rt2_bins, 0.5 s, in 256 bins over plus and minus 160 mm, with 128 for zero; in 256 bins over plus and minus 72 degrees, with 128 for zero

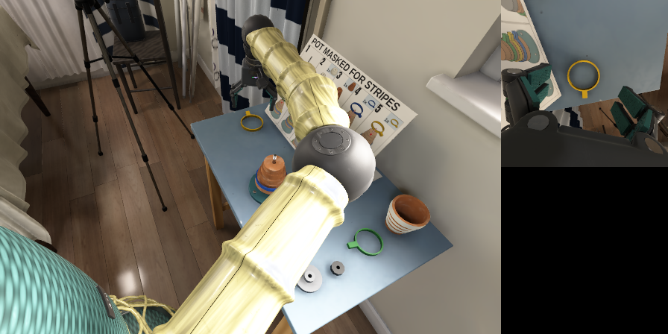R 779 320 852, -1 0 -100, -75 67 1, 107. Camera 314 -225 1413, 41 47 -78, 79 -61 4

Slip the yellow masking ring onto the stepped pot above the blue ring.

0 130 133 102 127 128 112 10
